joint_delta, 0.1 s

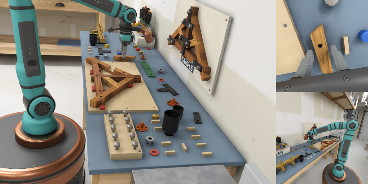R joints -7 -10 120 0 69 20, 535 61 40, 0 0 -100, 22 97 0, 39. Base. Camera -62 -1352 560, 41 80 -44, 91 -40 10

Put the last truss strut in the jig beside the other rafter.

R500504511500485500500 B500500500
